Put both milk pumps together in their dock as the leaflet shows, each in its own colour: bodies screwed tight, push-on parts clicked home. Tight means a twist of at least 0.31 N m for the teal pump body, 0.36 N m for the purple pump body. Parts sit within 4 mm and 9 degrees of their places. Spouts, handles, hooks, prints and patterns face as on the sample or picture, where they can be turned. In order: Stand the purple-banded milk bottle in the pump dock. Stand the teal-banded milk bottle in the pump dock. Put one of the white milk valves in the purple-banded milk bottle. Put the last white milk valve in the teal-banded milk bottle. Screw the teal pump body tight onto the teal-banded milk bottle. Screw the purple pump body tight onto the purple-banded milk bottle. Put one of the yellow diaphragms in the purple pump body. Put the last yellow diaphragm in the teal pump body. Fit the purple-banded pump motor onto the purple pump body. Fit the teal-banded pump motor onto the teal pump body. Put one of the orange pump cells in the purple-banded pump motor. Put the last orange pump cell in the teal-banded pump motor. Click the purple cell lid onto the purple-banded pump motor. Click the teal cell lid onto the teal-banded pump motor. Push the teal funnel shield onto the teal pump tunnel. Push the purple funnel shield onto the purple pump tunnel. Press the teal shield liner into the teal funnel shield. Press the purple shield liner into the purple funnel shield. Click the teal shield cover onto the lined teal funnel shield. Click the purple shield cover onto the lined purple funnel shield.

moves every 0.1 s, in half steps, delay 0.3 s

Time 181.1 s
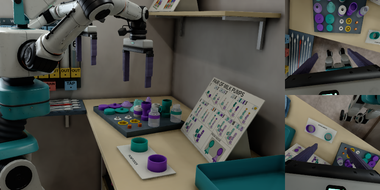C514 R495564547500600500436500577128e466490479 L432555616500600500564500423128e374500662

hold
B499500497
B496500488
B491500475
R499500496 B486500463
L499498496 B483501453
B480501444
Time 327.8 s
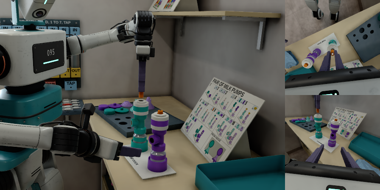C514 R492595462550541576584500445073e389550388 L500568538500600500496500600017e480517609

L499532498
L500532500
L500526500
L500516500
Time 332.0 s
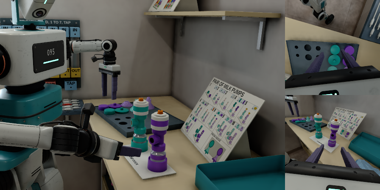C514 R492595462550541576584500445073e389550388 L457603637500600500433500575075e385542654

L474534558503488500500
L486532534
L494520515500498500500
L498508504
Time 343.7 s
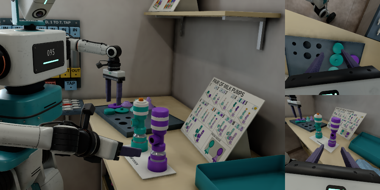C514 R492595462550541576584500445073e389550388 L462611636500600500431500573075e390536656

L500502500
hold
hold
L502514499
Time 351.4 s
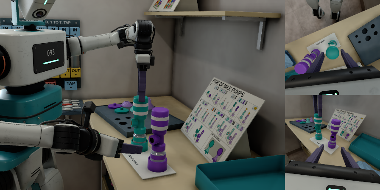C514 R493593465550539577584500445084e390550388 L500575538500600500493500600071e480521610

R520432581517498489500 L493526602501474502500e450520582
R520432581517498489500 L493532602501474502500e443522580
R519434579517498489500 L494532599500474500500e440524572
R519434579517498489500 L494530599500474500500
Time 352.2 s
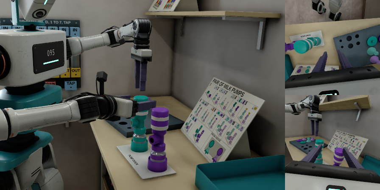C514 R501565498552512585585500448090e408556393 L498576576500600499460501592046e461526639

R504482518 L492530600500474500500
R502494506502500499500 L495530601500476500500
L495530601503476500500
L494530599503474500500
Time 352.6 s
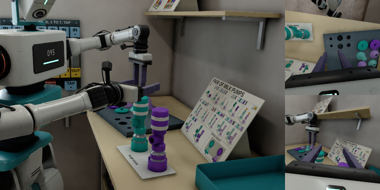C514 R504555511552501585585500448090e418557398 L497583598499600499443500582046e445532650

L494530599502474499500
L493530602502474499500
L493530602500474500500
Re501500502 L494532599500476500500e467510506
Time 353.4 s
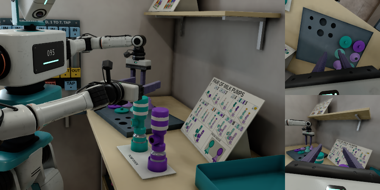C514 R505554511552500585585500448090e419557399 L494597643499600499416500555046e421537658

L500520516503496500500
hold
hold
hold
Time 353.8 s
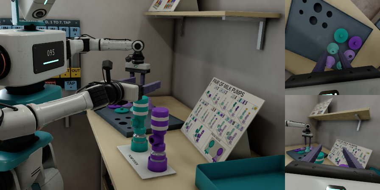C514 R505554512552500585585500448090e419557399 L493604657500600499410500544046e418537658

L500514500
L500528500
L499538498
L500542497499502498500
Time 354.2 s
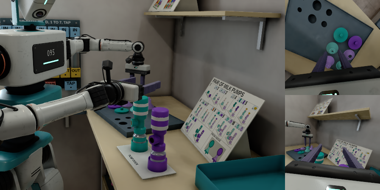C514 R505554511552500585585500448090e419557399 L493605657500600500410499543046e418537658

L500538500
L500528500
L500516500
hold
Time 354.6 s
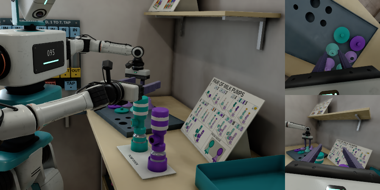C514 R505554511552500585585500448090e419557399 L493613657500600500410500544046e419537658

hold
L500500500500498500472
hold
hold
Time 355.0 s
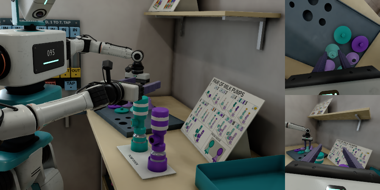C514 R505554511552500585585500448090e419557399 L493617657500600500410500544046e419537658

hold
hold
hold
hold
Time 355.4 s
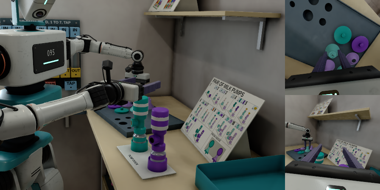C514 R505554511552500585585500448090e419557399 L493617657500600500410500543036e419537658

hold
L500480497
L501458492497502502500
L504440469491502505500
L508432443485500510500
L511438417477500513500
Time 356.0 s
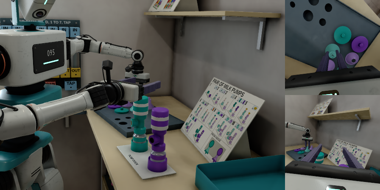C514 R505554512552500585585500448090e419557399 L493615657500600500410500543029e419537658

L515450402470502516500
L514458395468502517500
L516458394468502517500
L514458395468502517500
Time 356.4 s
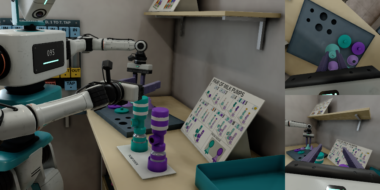C514 R505554511552500585585500448090e419557399 L495602645494599488410500544029e424536657

L514458395468502517500
Re499500498 L516458394468502517500e552490479
L514456395468502517500e553490476
L515454396468500515500e549492475
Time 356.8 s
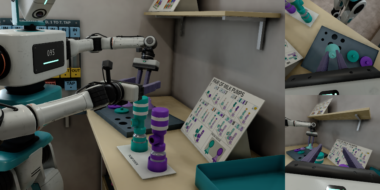C514 R505554511552500585585500448090e419557399 L498592622480592466411498546029e436535654

L515456396468502515500
L517454395467502516500
L515454396468502517500
L517452398468500517500
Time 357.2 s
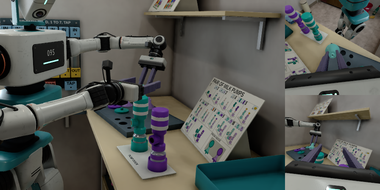C514 R505554511552500585585500448090e419557399 L501582599469578446412498548029e448533649

L517452398468500517500
L517454398468500517500e544508463
L517452398470502516500e541512458
Re500502500 L516452401470502516500e541530455
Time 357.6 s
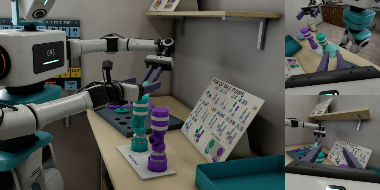C514 R505554511552500585585500448090e419557399 L504572576459558430413498549029e459534641

L516452401468500517500e539546452
L519452401468500517500e535556444
L518454402468500515500e536558439
L517466405470500516500e531562433
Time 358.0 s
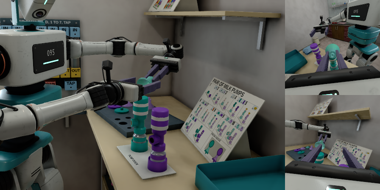C514 R505554511552500585585500448090e419557399 L508561553451534420414498551029e469538631

L516480416473500514500e524562430
L505502445483500508500e509552453
L495518474e498536481
R498500501 L495516494
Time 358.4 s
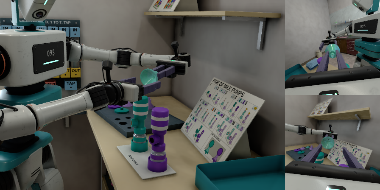C514 R505554511552500585585500448090e419557399 L511552531448508415415499552029e477551617

L499506498500500500500
hold
hold
R505500513
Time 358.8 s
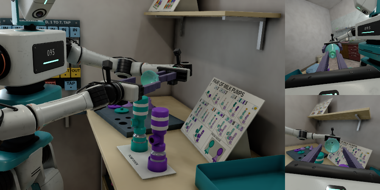C514 R505554512552500585585500448090e419557399 L512554524448500415415500552029e478559611

R514498527
R516498530
R515500526
R508500514
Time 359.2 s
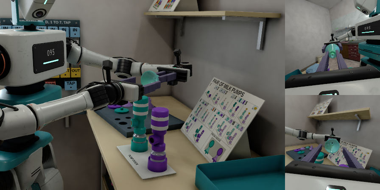C514 R505554513552500585585500448090e420557399 L512554523448500415415500552029e478559610

hold
R500500500
R500500500500500500470
hold
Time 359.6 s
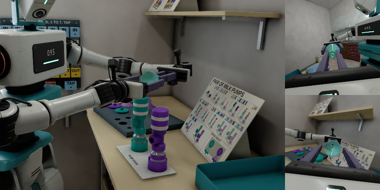C514 R508554518552500585585500448090e425555402 L512554524447500415415500553029e478559610

hold
hold
hold
hold
hold
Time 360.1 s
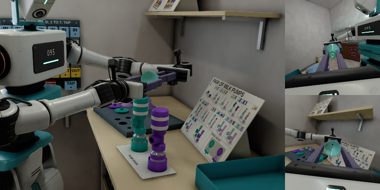C514 R508554518552500585585500448070e425555402 L512554524447500415415500553029e478559610

hold
L500500500500500500515
hold
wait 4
R496510498 L505500509
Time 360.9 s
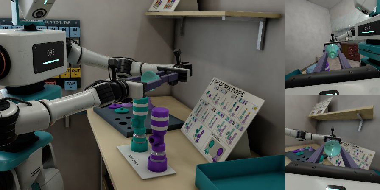C514 R508554518552500585585500448069e425555402 L512554524447500415415500553044e478559610

R489526496 L515500526e502502493
R478548492500496500500 L526502543503498500534e503504490
R469568486500494500500 L529506553510496500500e503498495
R464584483500494500500 L520508545519492498500
R460590485500492500500e439580512 L506510523528490496500
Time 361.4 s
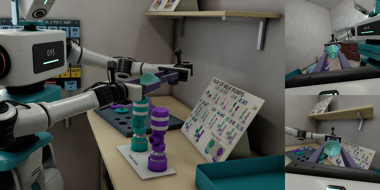C514 R507557518552500585585500448069e424558402 L513554526448500415415500552044e478559610

R458592485500492500500e438570515 L493512508532488495500
R458594485500492500500e438562518 L487514500535486496500
R460592485500492500500e444554519 L486514498535484496500
R463586488500494500500e452544520 L486514498535486496500
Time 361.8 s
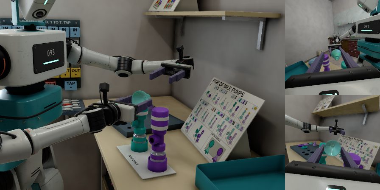C514 R499574514548501588588500452069e412575404 L517555535452512413412495547078e478557613

R472572497500496500500e469532519 L488514497535486496500
R487548510500496500500 L488512497535486496500
R497526512 L487512500535486496500
R499510508 L487512503535486496500
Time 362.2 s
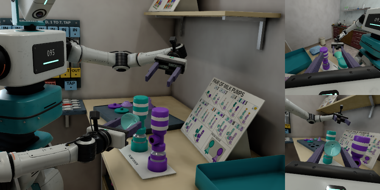C514 R490594511543500590590500457069e400587408 L514558535463536415407487535078e473552623

L487512503535486496500
L486512501533486497500
L486512501533486497500
L485510504535486496500
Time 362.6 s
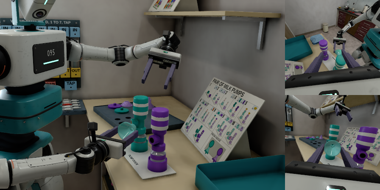C514 R489601513541500591591500459069e398590411 L512561535474559424404483520078e472546627

L485510504535486496500
L485510504535486496500
L485510504535486496500e512460480
L485508504535486496500e516456475
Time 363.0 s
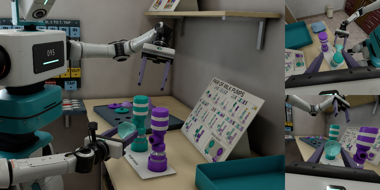C514 R488601513541500591591500459069e398590411 L509564535484578440402483504078e473540627

L484508505533486497500e518462468
L484508505534486498500
L485508507536486497500
L484508505535488496500
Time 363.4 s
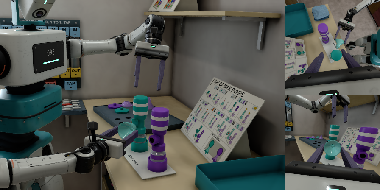C514 R488601513541500591591500459069e398590411 L505566536493592461401488489078e476532622

L484512505530488497500
L488520504526490497500e511478466
L492518503519494498500e506480478
L497508502
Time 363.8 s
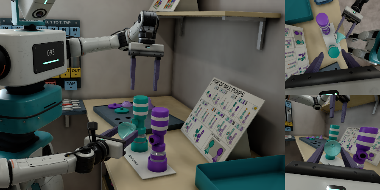C514 R488601513541500591591500459069e398590411 L502568537498599486403495476078e480526614

hold
hold
L500516500
L500532500
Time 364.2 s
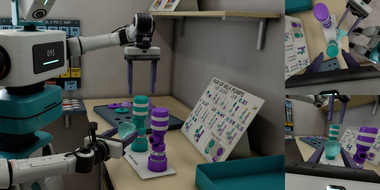C514 R488601513541500591591500459069e398590411 L500571538500600500404500471078e481522608

L498546501
L500556500
L500560500500498500500
L500556500
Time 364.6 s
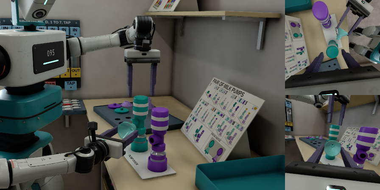C514 R488601513541500591591500459069e398590411 L500574538500600500404500471078e481524609

L500546500
L500532500
L499516498
L500504500
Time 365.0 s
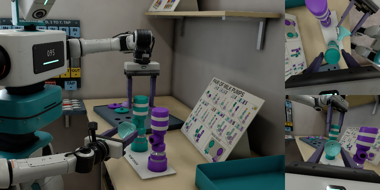C514 R488601513541500591591500459069e398590411 L500587538500600500405500470078e482530610

hold
L500500500500500500469
hold
hold
hold
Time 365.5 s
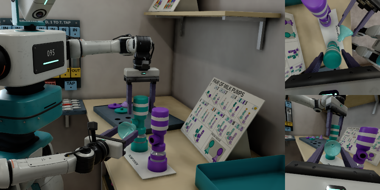C514 R488601513541500591591500459069e398590411 L500591538500600500405500470078e482532611

hold
hold
L500500500500496500500
L500500500500470500500e498492504
L500500500500440500500
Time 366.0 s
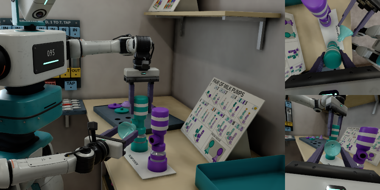C514 R488601513541500591591500459069e398590411 L500591538500600500405500470060e482532611

L500500500500428500500
L500500500500426500500
L500500500500426500500
L500500500500432500500
